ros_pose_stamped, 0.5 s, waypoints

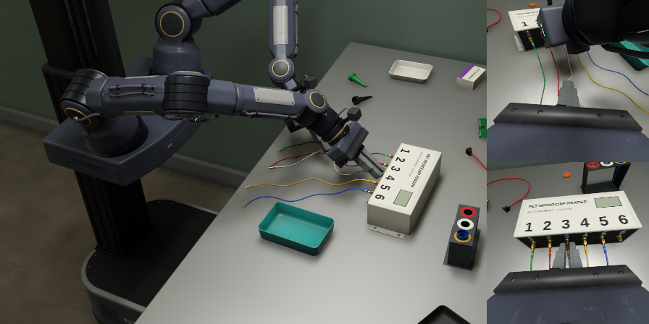R 729 -5 45, 76 1 -64, 2 -100 1, 7. L 578 38 43, 71 -40 -58, -49 -87 1, 0. Camera 1182 -1253 1179, -43 65 -63, 87 48 -10
right_pose: {position: {x: 0.7285, y: -0.0048, z: 0.0451}, orientation: {x: -0.907, y: -0.011, z: -0.422, w: 0.002}}
right_gripper: {position: 0.0072}
left_pose: {position: {x: 0.5778, y: 0.0381, z: 0.0434}, orientation: {x: 0.860, y: -0.221, z: 0.444, w: 0.118}}
left_gripper: {position: 0.0000}

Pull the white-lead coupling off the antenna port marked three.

right_pose: {position: {x: 0.7112, y: -0.0066, z: 0.0451}, orientation: {x: -0.901, y: 0.037, z: -0.419, w: 0.106}}
right_gripper: {position: 0.0005}
left_pose: {position: {x: 0.5843, y: 0.0397, z: 0.0612}, orientation: {x: 0.858, y: -0.226, z: 0.446, w: 0.118}}
